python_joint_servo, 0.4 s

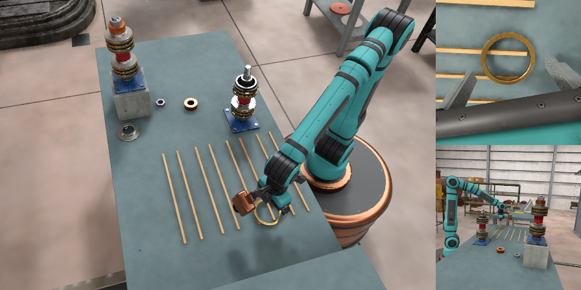R joints -31 -3 121 0 62 16, 510 266 55, 0 0 -100, -25 97 0, 110. Camera 890 746 1111, -22 -58 -79, -95 30 4
arm.servo_j([-0.534, -0.054, 2.110, 0.000, 1.083, 0.277])
arm.gripper.move(0.110)

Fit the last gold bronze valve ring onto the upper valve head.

arm.servo_j([-0.543, -0.044, 2.118, -0.015, 1.069, 0.289])
